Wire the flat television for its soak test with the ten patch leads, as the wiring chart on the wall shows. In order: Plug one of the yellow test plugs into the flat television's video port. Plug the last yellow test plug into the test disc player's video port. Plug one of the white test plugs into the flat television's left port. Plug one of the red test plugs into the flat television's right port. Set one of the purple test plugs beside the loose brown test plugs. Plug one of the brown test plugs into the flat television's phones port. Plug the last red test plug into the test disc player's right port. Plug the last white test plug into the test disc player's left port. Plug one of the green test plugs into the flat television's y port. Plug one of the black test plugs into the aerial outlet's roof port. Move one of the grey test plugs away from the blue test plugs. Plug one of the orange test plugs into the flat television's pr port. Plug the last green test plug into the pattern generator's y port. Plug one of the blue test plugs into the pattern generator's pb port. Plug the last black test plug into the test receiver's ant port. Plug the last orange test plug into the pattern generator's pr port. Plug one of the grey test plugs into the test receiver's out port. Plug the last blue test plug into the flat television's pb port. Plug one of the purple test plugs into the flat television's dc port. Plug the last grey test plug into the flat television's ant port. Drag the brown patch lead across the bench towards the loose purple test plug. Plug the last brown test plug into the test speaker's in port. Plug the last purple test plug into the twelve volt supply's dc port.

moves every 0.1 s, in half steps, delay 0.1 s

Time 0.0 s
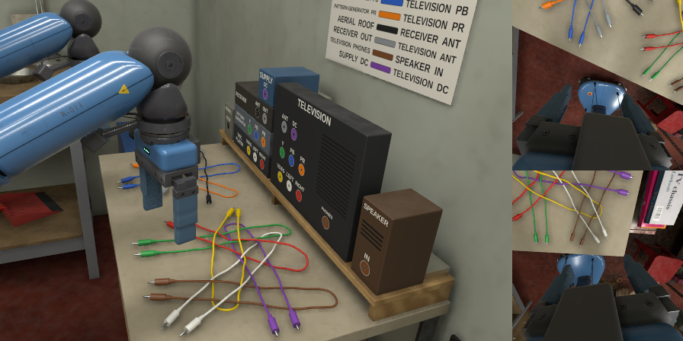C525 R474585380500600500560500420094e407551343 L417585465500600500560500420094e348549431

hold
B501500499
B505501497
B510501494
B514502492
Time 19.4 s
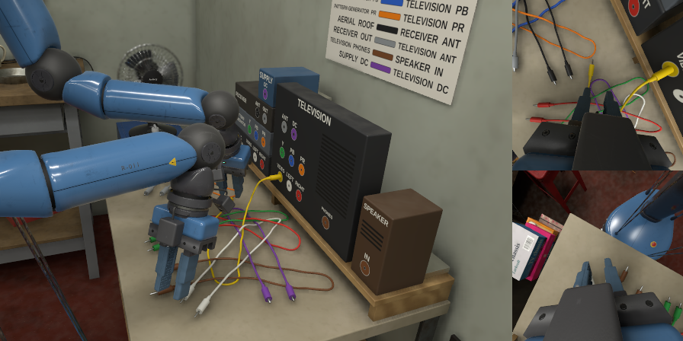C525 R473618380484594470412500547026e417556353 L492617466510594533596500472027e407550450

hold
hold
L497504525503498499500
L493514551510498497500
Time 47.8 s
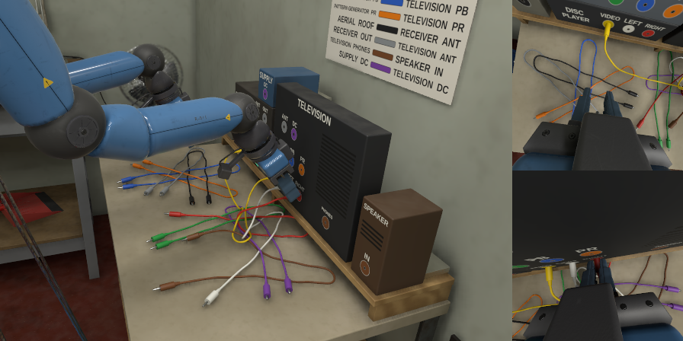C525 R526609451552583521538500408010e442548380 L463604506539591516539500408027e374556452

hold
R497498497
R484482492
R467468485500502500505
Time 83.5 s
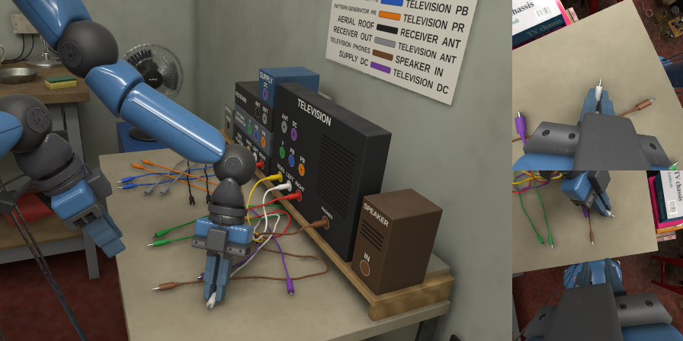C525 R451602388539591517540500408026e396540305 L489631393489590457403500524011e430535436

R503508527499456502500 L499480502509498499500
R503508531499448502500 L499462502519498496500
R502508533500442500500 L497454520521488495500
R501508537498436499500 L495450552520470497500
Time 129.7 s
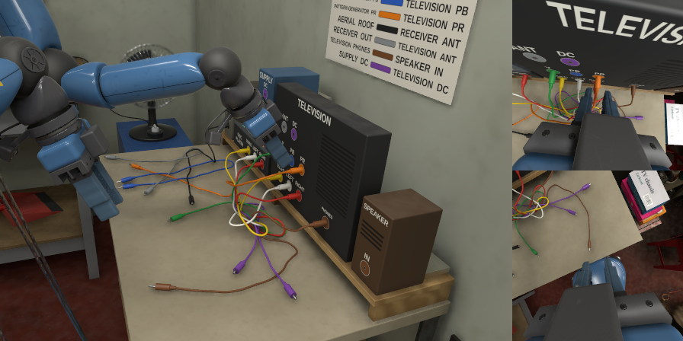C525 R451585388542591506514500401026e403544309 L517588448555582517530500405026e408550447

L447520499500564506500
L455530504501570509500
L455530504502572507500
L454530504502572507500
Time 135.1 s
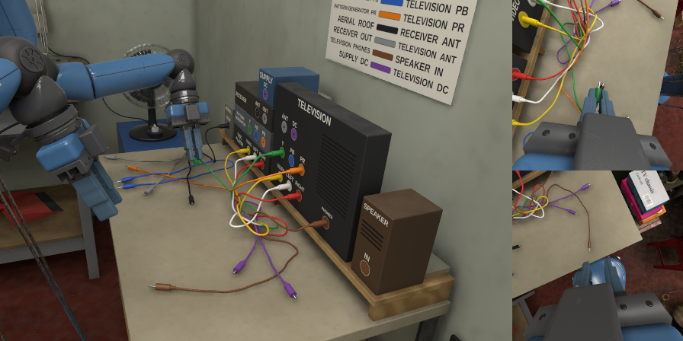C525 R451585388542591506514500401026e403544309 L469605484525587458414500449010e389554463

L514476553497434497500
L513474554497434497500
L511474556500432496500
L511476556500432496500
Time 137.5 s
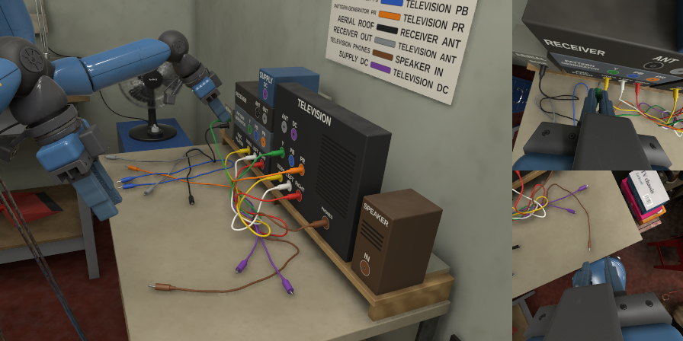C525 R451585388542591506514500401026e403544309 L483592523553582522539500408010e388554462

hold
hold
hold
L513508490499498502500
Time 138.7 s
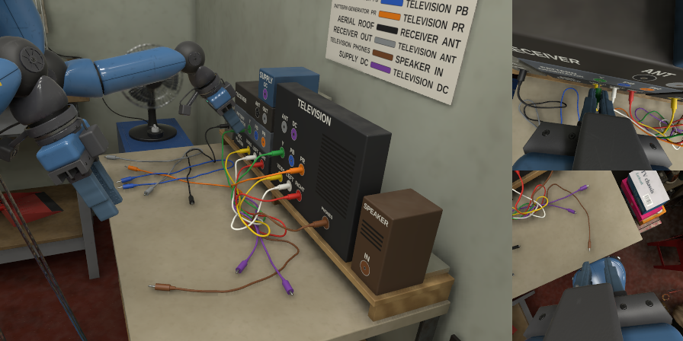C525 R451585388542591506514500401026e403544309 L493598519552582523540500408010e395553464

L522498509
L525498512
L525496512501500496500
L525496512
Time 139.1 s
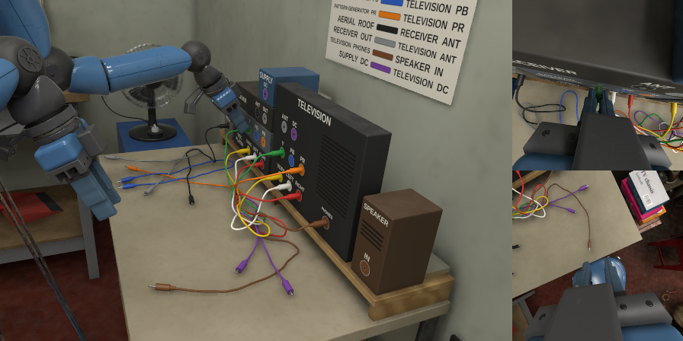C525 R450585387542591506514500401026e403544309 L496598520551583522540500408010e398552466

L516496508
L509496505
L501498503
L500498500503500497500
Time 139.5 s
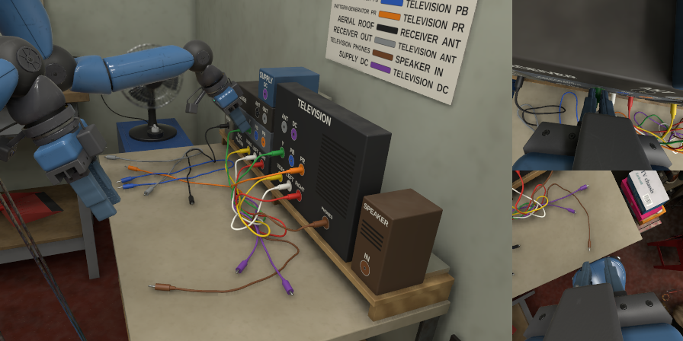C525 R450585388542591506514500401026e403544309 L497598520551583522540500408010e399552466

L502498501
hold
hold
hold
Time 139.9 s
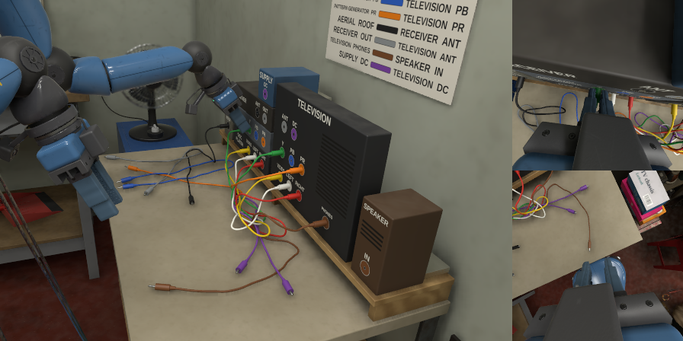C525 R451585388542591506514500401026e403544309 L497598520552583523540500408010e398552466

hold
L502498501500500500512
hold
hold
hold
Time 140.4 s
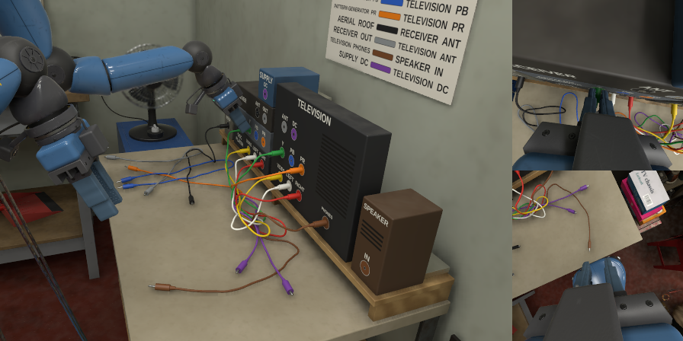C525 R451585388542591506514500401026e403544309 L497598520551583523540500408010e398552466

hold
hold
L491490496
L474472490
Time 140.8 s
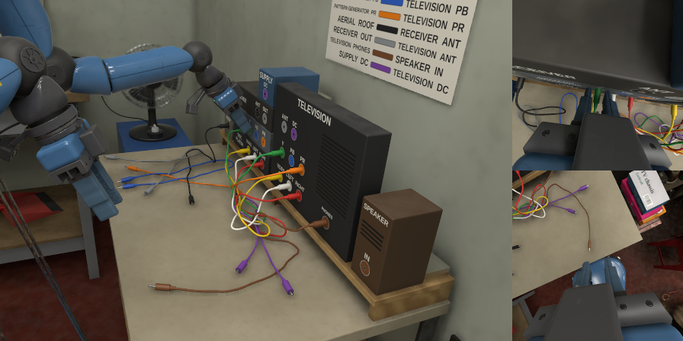C525 R451585388542591506514500401026e403544309 L497597520552583523540500408022e398552466

L451464481500494500505
L430466475499482502500
L425482478497464503500
L436504488496444505500
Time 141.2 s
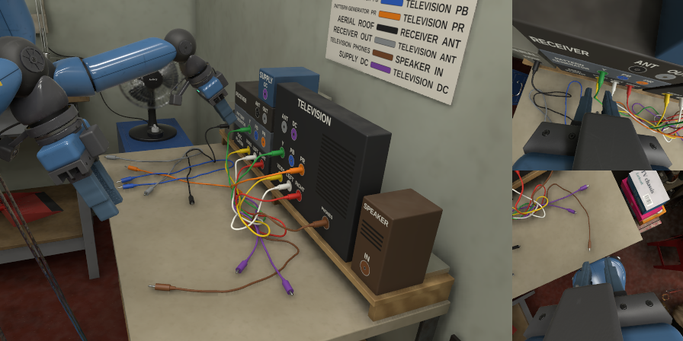C525 R451585388542591506514500401026e403544309 L485590516549583527549500413022e390554461

L444520496496432505500
L448524497494430504500
L446524494493430506500
L447522492493430506500
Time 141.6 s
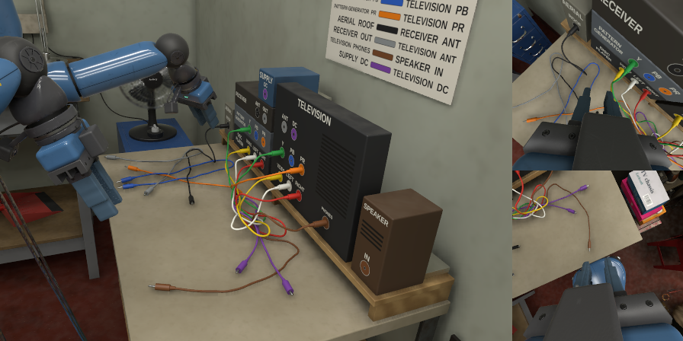C525 R451585388542591506514500401026e403544309 L472594515528586543585499447027e384556456

L445522492492428503500
L445520492493428502500
L446522490493430502500
L447522488492430499500
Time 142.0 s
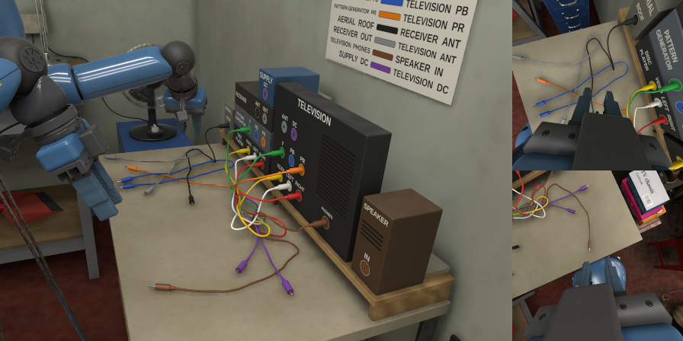C525 R451585388542591506514500401026e403544309 L460599513501589547600500499027e386555456

L449522487492430499500
L449520487493430497500
L450520485494430498500
L448522484494430498500
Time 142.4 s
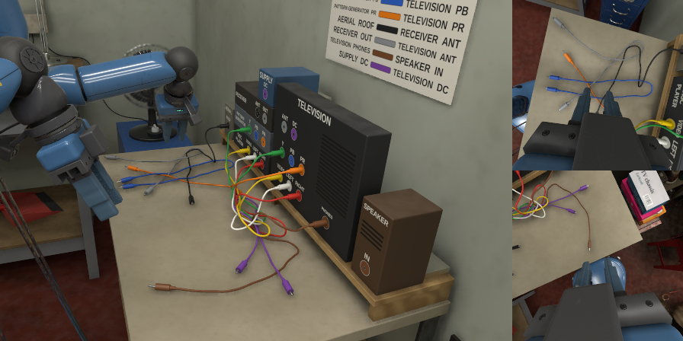C525 R451585388542591506514500401026e403544309 L449604510480591536586500550027e387555457

L450522485493430495500
L451522483494430493500
L453520484496430494500
L454520485498430493500
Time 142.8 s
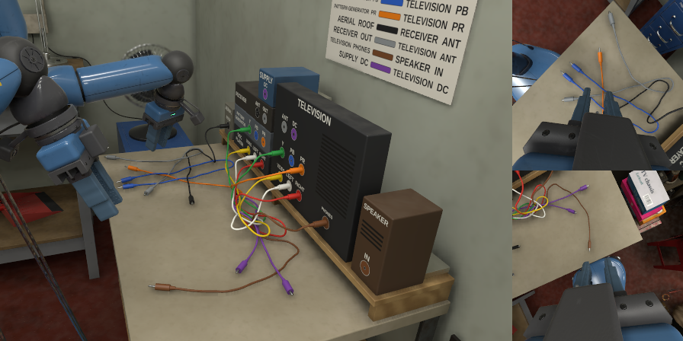C525 R451585388542591506514500401026e403544309 L438609506468593517548500588027e386555458

L455522483498430493500
L455522483498430493500
L458520486500430494500
L458520486501430492500
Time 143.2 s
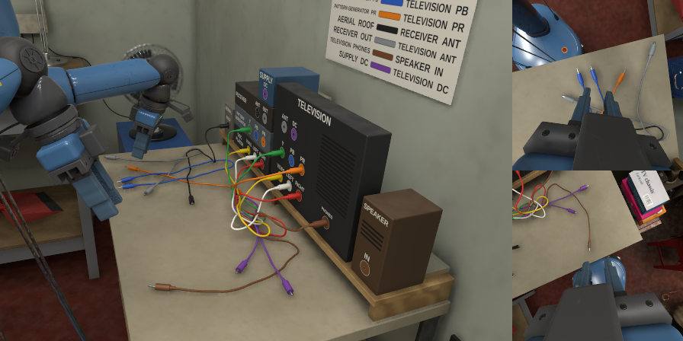C525 R451585388542591506514500401026e403544309 L428614503469595499496500600027e382556457

L464518488503438493500
L472514489501452496500
L481508493501470498500
hold
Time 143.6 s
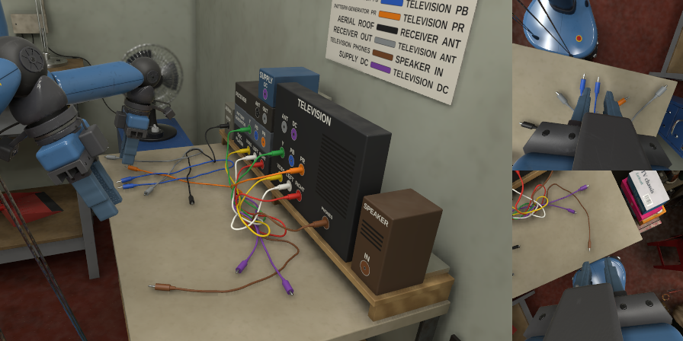C525 R451585388542591506514500401026e403544309 L420617500476596488455500589027e376556453

hold
L502500501500500500500
hold
hold
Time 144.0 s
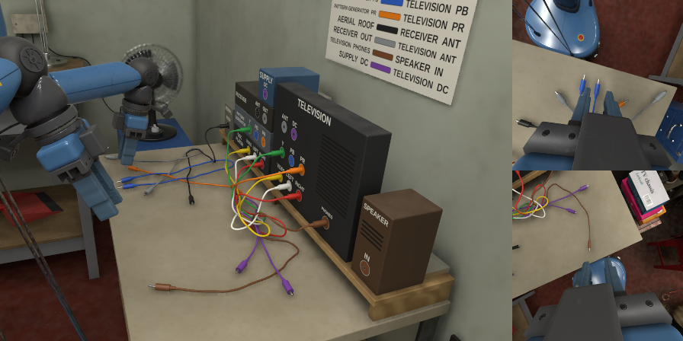C525 R451585388542591506514500401026e403544309 L420618500477597487453500588027e375556453

L499512502496500511500
L499528502490500522500
L502540501484500530500
L502546501481500533500
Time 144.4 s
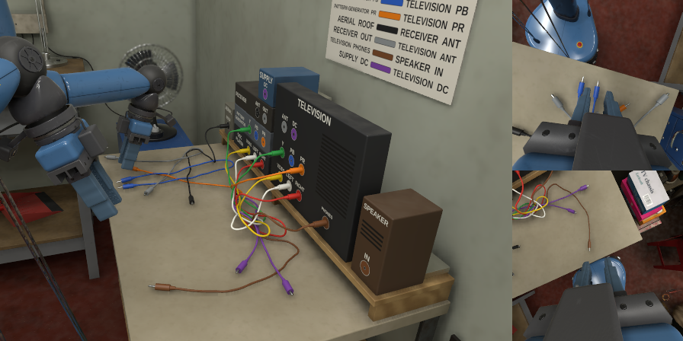C525 R451585388542591506514500401026e403544309 L420622500467593482453500588027e379556457

L501542503486500525500
L500532500492500514500
L498516499
L498502499500500500473
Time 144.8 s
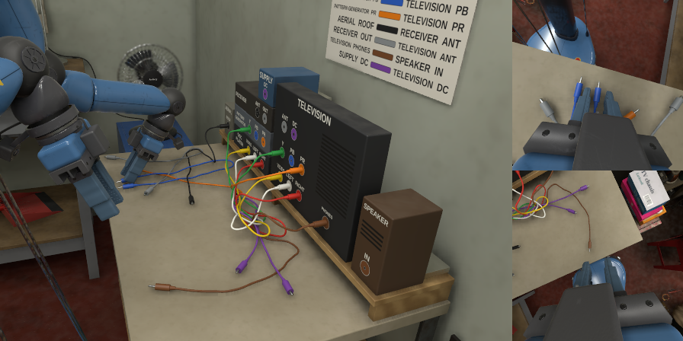C525 R451585388542591506514500401026e403544309 L420630501452584474453500588027e391553466

hold
hold
hold
hold
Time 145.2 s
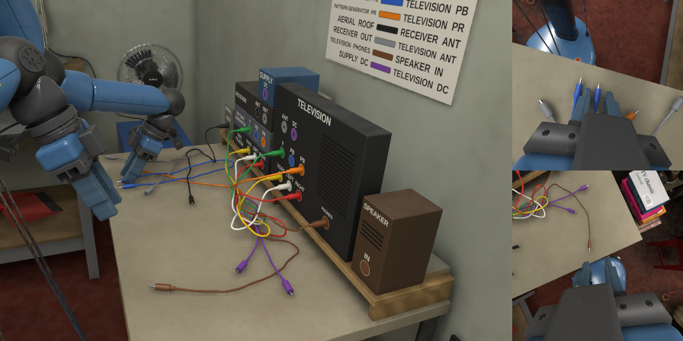C525 R451585388542591506514500401026e403544309 L420630501452584474453500588023e391553467

hold
hold
hold
L500496500501500498500
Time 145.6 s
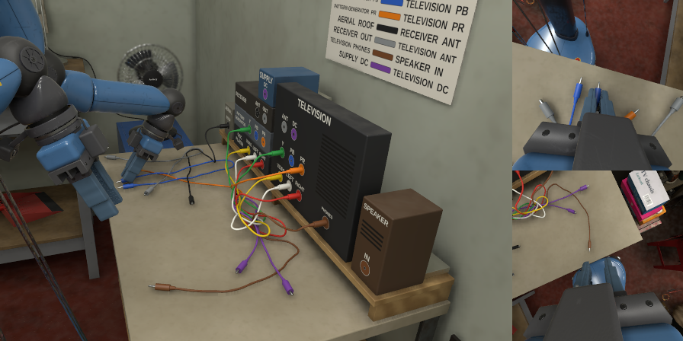C525 R451585388542591506514500401026e403544309 L420630501452584474453500588010e391553467

L502474501507502488500
L504452501510506478500
L510442502510528480500
L522444504505550487500
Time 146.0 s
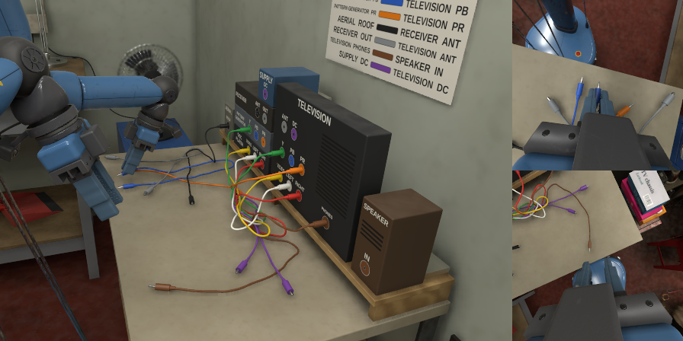C525 R451585388542591506514500401026e403544309 L421623501460590481457500590010e386555462

L534458507501564496500
L539472511499568504500
L540478513500570506500
L540478513502570507500
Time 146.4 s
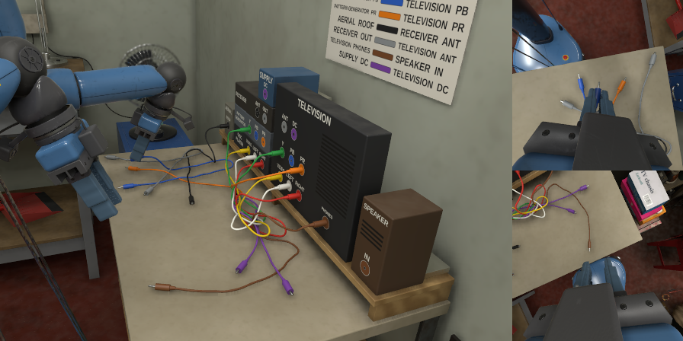C525 R451585388542591506514500401026e403544309 L428615503458591502504500600010e385555459

L541476511502570507500
L541476510502570505500
L543478510504570506500
L545478511504570506500
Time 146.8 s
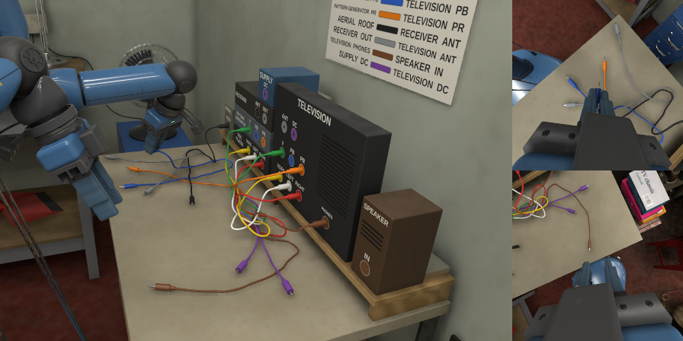C525 R451585388542591506514500401026e403544309 L437610505461588526555500583010e387555458

L545478511505570504500
L547478512506570502500
L548478510506572502500
L547478507506572502500
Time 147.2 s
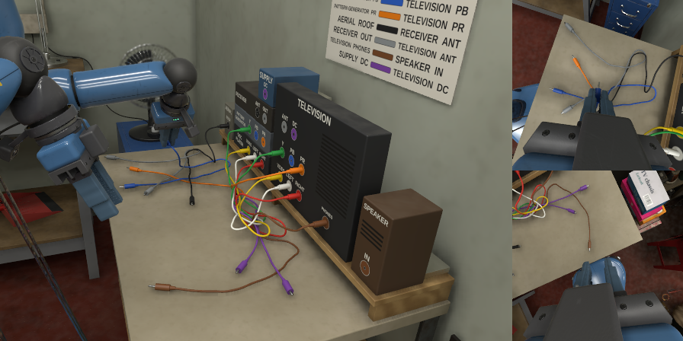C525 R451585388542591506514500401026e403544309 L448605508478586546590500543010e385555455

L549478506506570500500
L549478506506570500500
L550478504506570500500
L550478504507570498500
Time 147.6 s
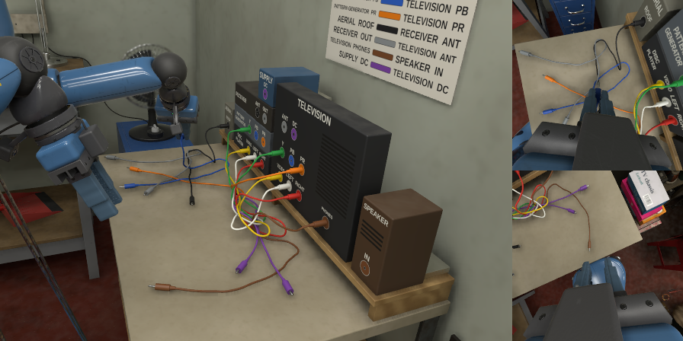C525 R451585388542591506514500401026e403544309 L459600509505583555599500490010e380556453

L551476502508570497500
L549478500506572496500
L550478498506572496500
L550478498506570496500
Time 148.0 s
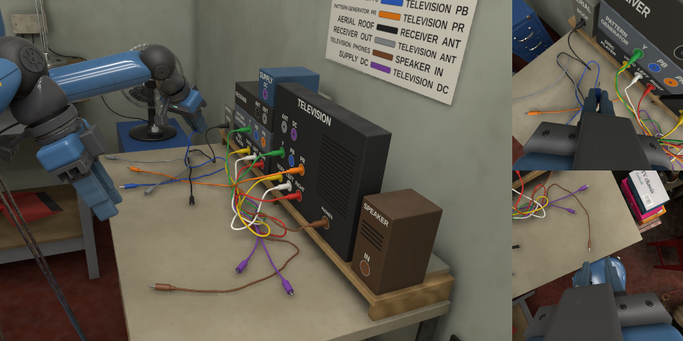C525 R451585388542591506514500401026e403544309 L470595509536580548580500440010e375556452

L558480501504568495500
L564486506502562494500
L562498511501540496500
L552506516501518498500
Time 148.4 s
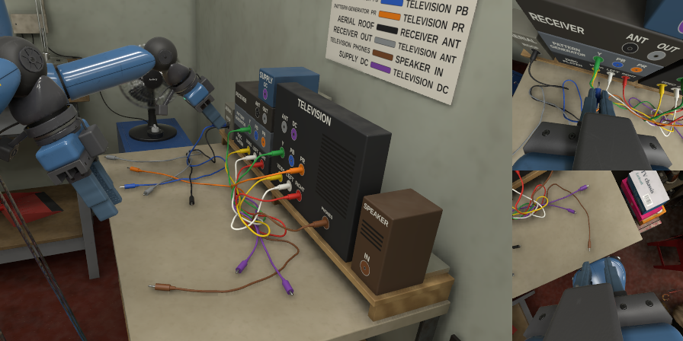C525 R451585388542591506514500401026e403544309 L483592510557577527543500410010e379556454

L528506511
L507500503500502500500
hold
hold
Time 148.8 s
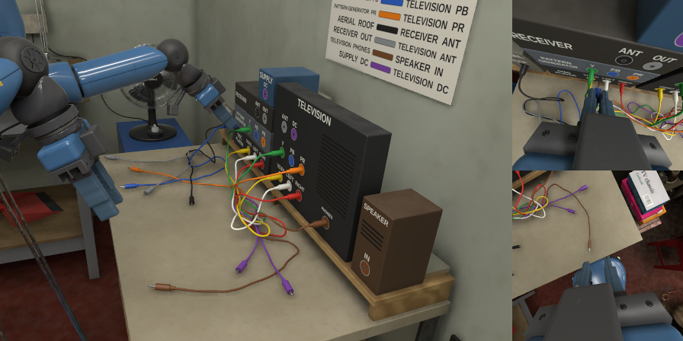C525 R451585388542591506514500401026e403544309 L488593512559577525539500408010e385555458

hold
hold
hold
hold
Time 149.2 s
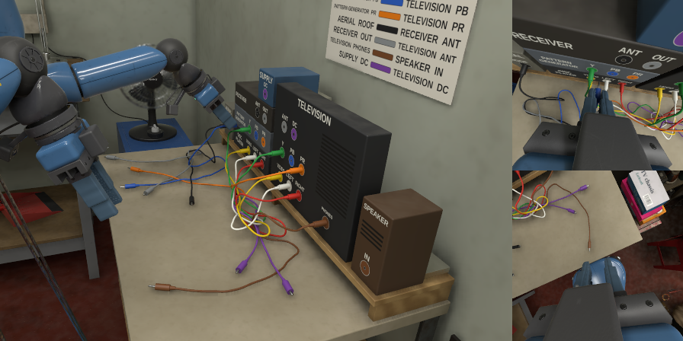C525 R451585388542591506514500401026e403544309 L488592512559577525539500408010e385555458

L500500500
hold
hold
hold
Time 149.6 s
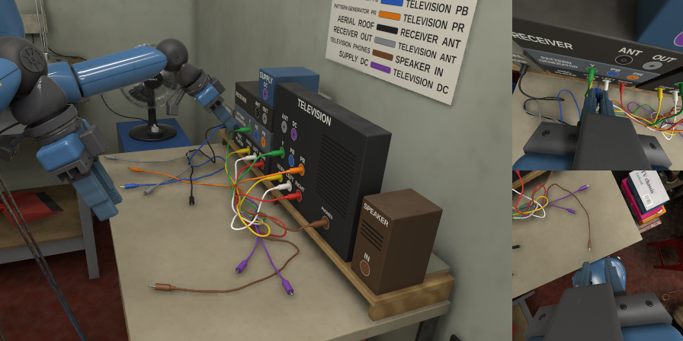C525 R451585388542591506514500401026e403544309 L488593512559577525539500408010e385555458

hold
L513510490501500498500
L524520481
L529522479503500497500
L531520482
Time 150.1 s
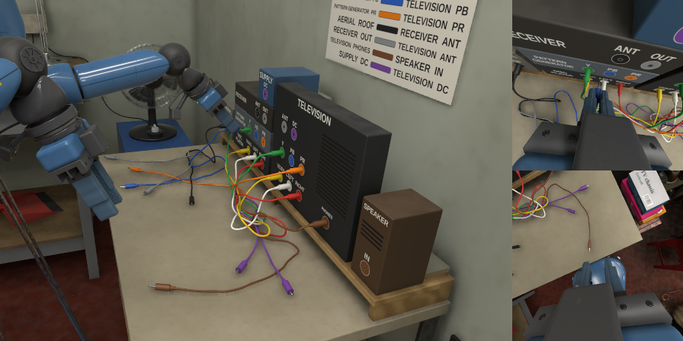C525 R451585388542591506514500401026e403544309 L491595510559577525539500408010e386555458

L530514490
L526506499
L519500505
L519498507501500498500
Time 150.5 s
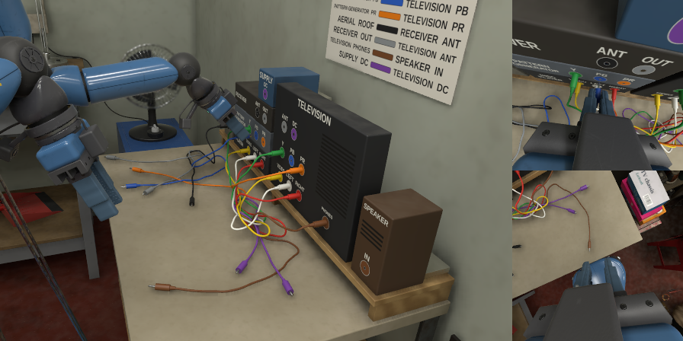C525 R451585388542591506514500401026e403544309 L497598508560576526539501408010e389555459

L518498509
L522498511
L525496512501500498500
L529494513
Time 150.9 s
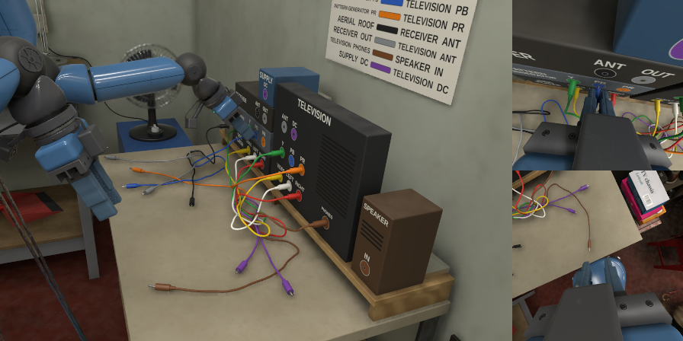C525 R450585388542591506514500401026e403544309 L500598509560576525539500408010e393554460

L527496513502500494500
L518498509
L510498506
L503500503501500496500
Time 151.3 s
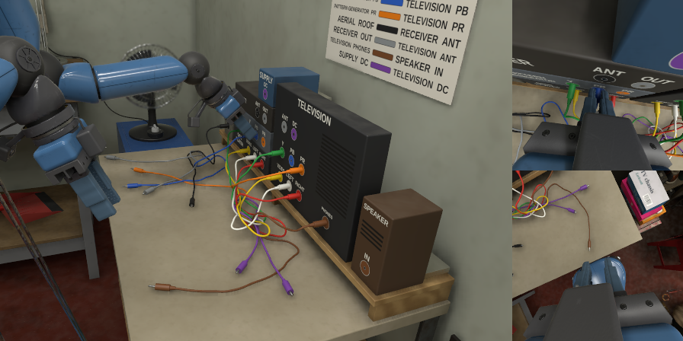C525 R450585388542591506514500401026e403544309 L501598509560576525539500408010e394553461

L502500501
hold
hold
hold
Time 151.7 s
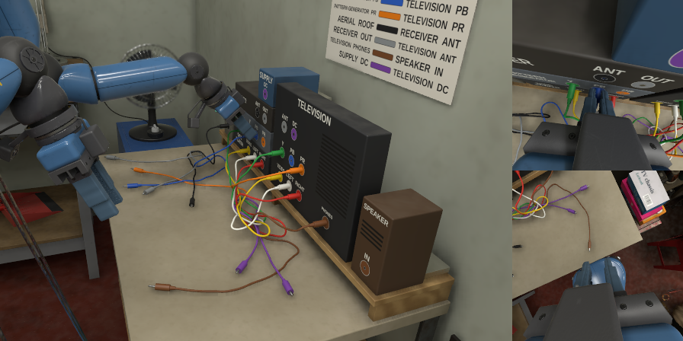C525 R451585388542591506514500401026e403544309 L501598509560575526539500408010e393554461

L504500501500500500512
hold
hold
hold
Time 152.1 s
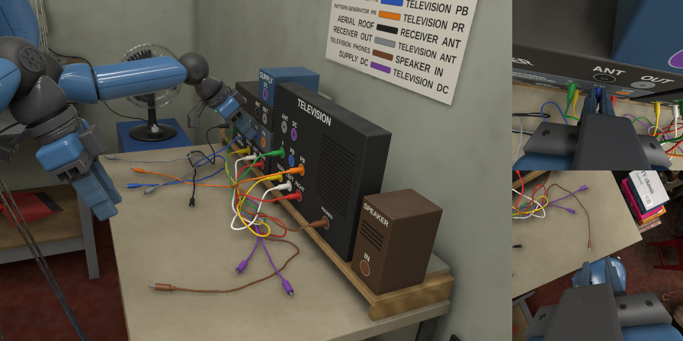C525 R451585388542591506514500401026e403544309 L501598509560576526539500408011e394554461

hold
hold
L491490496
L478474491
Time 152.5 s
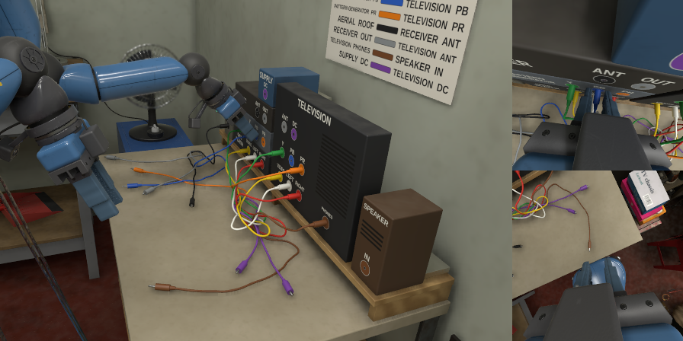C525 R451585388542591506514500401026e403544309 L502598510560575526539500408022e394554461

L458464482500504500505
L439464468499510502500
L440482460498526506500
L458510460498548510500
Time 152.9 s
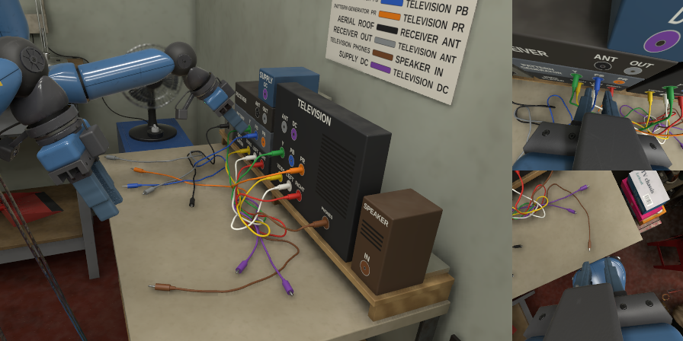C525 R451585388542591506514500401026e403544309 L493591505561576523535500406027e385555457

L472530461498560512500
L478536462498564512500
L478534462499564513500
L474534462501564513500
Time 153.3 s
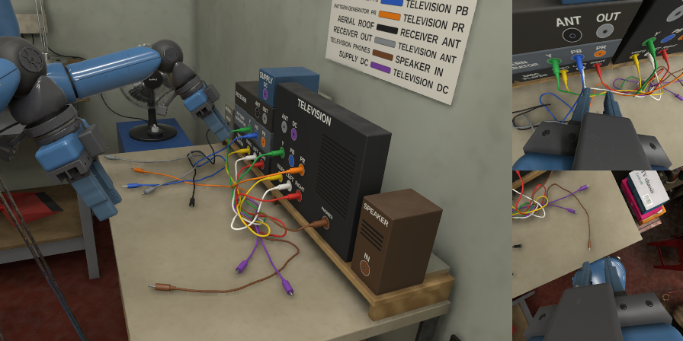C525 R451585388542591506514500401026e403544309 L485596497559581497495500400027e383556457

L473532464504564512500
L471532463506564511500
L471532465506564511500
L471532465506564511500
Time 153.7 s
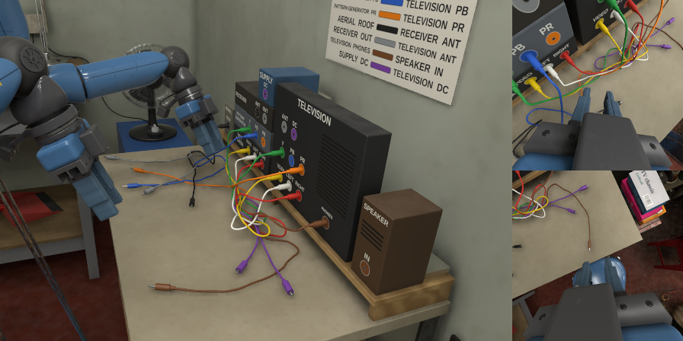C525 R451585388542591506514500401026e403544309 L480603488544586474448501414027e387555460

L474532468509564510500
L471532470510562508500
L470532471510562506500
L470532471511562504500
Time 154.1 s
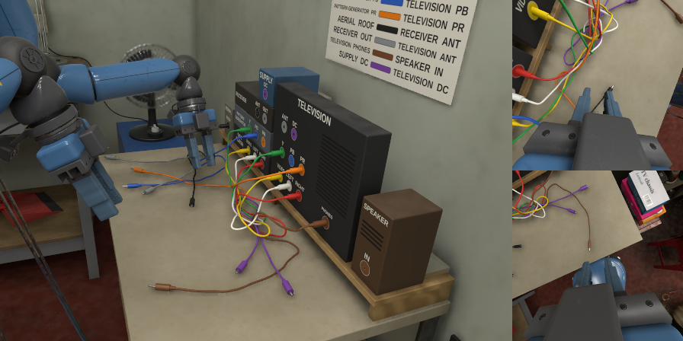C525 R451585388542591506514500401026e403544309 L473611481522591464414500449027e392554462

L475526475511556504500
L481520482507542503500
L489512489504526500500
hold
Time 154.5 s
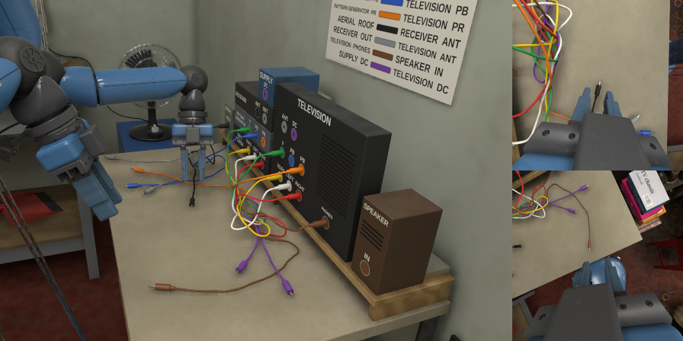C525 R451585388542591506514500401026e403544309 L468617476504594465401500488027e394553461

L498500499502502501500
hold
L500500500
hold
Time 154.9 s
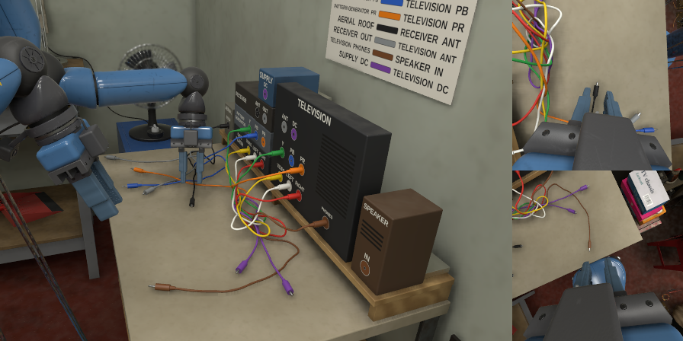C525 R451585388542591506514500401026e403544309 L467617475502594466400500492027e394554461

hold
L500514500490500498500
L501528503477500498500
L501542503469498497500
L501548503468498499500
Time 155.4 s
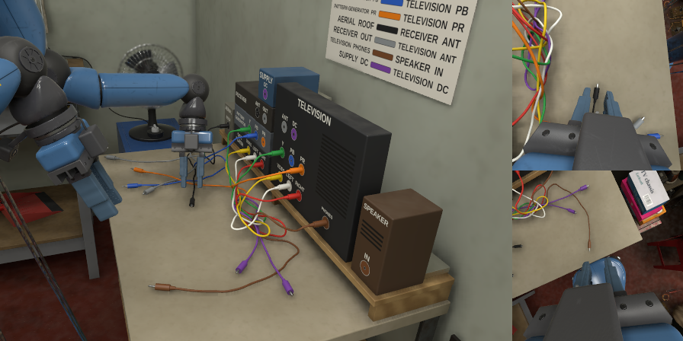C525 R451585388542591506514500401026e403544309 L467622475503590456400500492027e396553463

L499542502477500498500
L499528502488500498500
L498514499
L500502500500500500473
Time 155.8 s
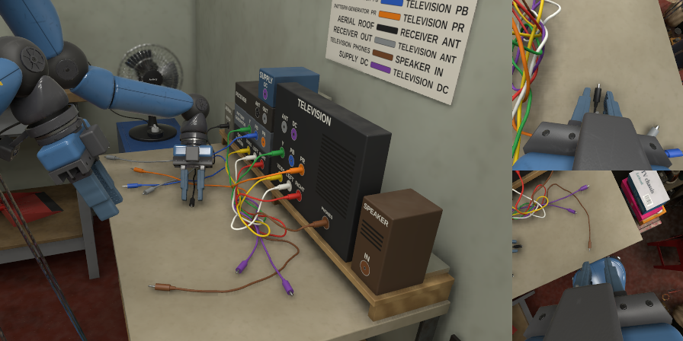C525 R451585388542591506514500401026e403544309 L467630476505582443400500492027e402550470

hold
L500500500
hold
hold
